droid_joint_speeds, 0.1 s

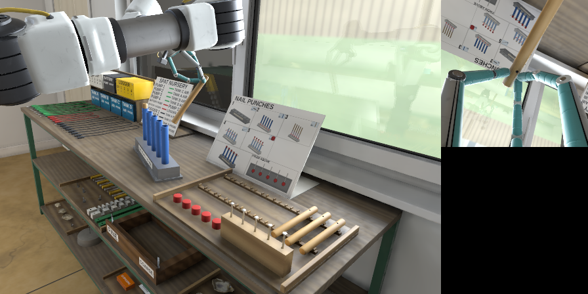R joints 110 50 -104 110 56 -95 12, 705 -360 348, 52 -48 -71, 70 72 2, 10, tips 0 -15 197, 3 9 196, -4 9 196. Torso joints 347. Base. Camera -391 -597 509, 93 13 -34, 16 -99 4

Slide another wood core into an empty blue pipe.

[-0.11, -0.63, -0.06, -0.39, -0.31, -0.20, 0.28, 0.81, 0.000, 0.000, 0.000, 0.000, 0.000, 0.000, 0.000, 0.000, 0.000, 0.000, 0.000, 0.000, 0.00]
